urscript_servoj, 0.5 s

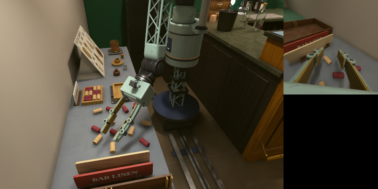R joints -58 65 98 22 -42 -7, 663 860 87, 64 56 -53, 65 -76 -1, 60. Torso joints 239. Base. Camera 640 1371 625, -16 -80 -58, -98 20 -1
servoj([-1.0158, 1.1347, 1.7055, 0.3872, -0.7306, -0.1153])
rq_move(168)
set_torso([0.239])
set_base([0.000, 0.000, 0.0000])

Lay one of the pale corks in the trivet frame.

servoj([-1.1452, 1.1817, 1.5062, 1.1544, -0.7641, -0.4917])
